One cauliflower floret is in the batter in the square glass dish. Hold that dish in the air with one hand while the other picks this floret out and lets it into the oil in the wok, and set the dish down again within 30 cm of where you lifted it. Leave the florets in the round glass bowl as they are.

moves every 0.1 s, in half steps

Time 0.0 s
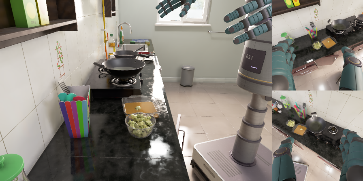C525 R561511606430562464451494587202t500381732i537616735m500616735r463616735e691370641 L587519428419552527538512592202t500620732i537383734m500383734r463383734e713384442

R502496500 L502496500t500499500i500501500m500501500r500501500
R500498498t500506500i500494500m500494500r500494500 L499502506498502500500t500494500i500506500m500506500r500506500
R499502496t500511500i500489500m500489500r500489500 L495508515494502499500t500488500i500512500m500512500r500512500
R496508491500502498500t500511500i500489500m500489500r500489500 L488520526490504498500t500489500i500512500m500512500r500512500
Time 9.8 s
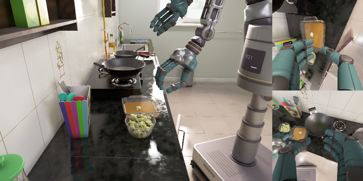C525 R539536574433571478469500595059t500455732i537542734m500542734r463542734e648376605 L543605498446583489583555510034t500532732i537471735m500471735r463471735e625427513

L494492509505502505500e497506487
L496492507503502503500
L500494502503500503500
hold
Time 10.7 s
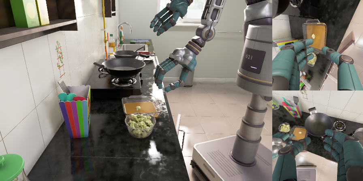C525 R539536574433571478469500595059t500455732i537542734m500542734r463542734e648376605 L541604500443582492581557512034t500532732i537471735m500471735r463471735e625427510

L498518500
L494534499
L492546500
L490554500
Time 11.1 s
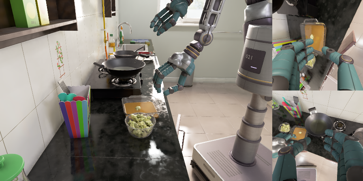C525 R539536574433571478469500595059t500455732i537542734m500542734r463542734e648376605 L539610500443582492581557512034t500532732i537471735m500471735r463471735e622434511

L490556500
L490554500
L492548500500500502500
L492542498
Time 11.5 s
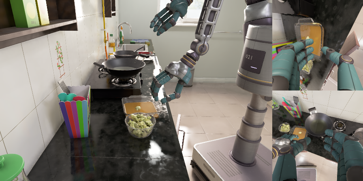C525 R539536574433571478469500595059t500455732i537542734m500542734r463542734e648376605 L536624500443582492581557512034t500532732i537471735m500471735r463471735e617446511

L494536499499500504500
L494530499
L498526498
L497520497501500504500
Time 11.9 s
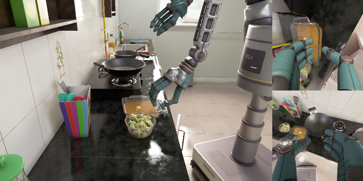C525 R539536574433571478469500595059t500455732i537542734m500542734r463542734e648376605 L534632500442581491580558512034t500532732i537471735m500471735r463471735e615454512

L500518500
L500512498
L498506498500500502500
L500504498
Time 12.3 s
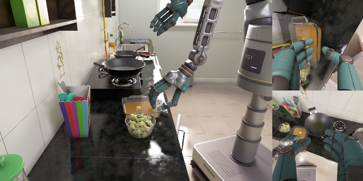C525 R539536574433571478469500595059t500455732i537542734m500542734r463542734e648376605 L533636500441580491579560512033t500531731i537471735m500471735r463471735e614458511

hold
hold
L502500498500500502500t500500501i500503500m500503500r500503500
L502500498499500504500t500497501i500505500m500505500r500505500
